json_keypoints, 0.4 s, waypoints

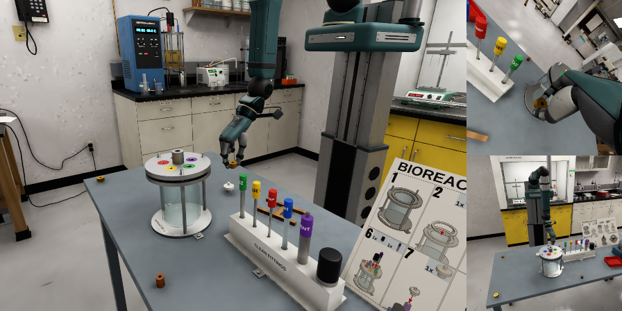R 542 136 173, 1 0 -100, 97 25 1, 11, tips 16 29 124, 15 65 125, 7 45 63. Base. Camera 866 817 478, -40 -85 -35, -90 43 1
{"arm": {"points": [540.9, 136.3, 292.9, 527.2, 132.1, 172.7, 557.1, 139.8, 173.0], "thumb": [15.6, 28.9, 124.3], "index": [15.0, 64.9, 125.0], "middle": [6.5, 44.6, 63.0]}, "base": [0.0, 0.0, 0.000]}

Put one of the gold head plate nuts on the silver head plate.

{"arm": {"points": [579.7, 114.6, 366.4, 570.6, 112.2, 246.4, 590.2, 116.0, 246.5], "thumb": [16.6, 41.2, 120.8], "index": [17.4, 53.2, 121.9], "middle": [6.5, 44.7, 63.0]}}
